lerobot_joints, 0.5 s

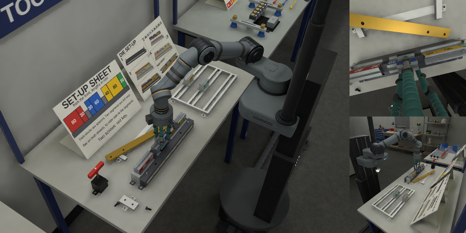R joints 10 -75 61 70 -15 57 20, 412 397 950, 0 0 -100, 50 -87 0, 44. Torso joints 884. Base. Camera -221 1310 2295, 36 -58 -73, -85 -53 0
{"j1.pos": 10.3, "j2.pos": -75.4, "j3.pos": 60.7, "j4.pos": 70.1, "j5.pos": -15.4, "j6.pos": 57.3, "j7.pos": 20.1, "grip.pos": 34, "t1.pos": 884.3, "forward.pos": 0.0, "left.pos": 0.0, "turn_left.pos": 0.0}

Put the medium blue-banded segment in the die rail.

{"j1.pos": 10.7, "j2.pos": -75.9, "j3.pos": 62.4, "j4.pos": 70.1, "j5.pos": -14.9, "j6.pos": 55.1, "j7.pos": 21.0, "grip.pos": 26, "t1.pos": 884.6, "forward.pos": 0.0, "left.pos": 0.1, "turn_left.pos": 0.0}
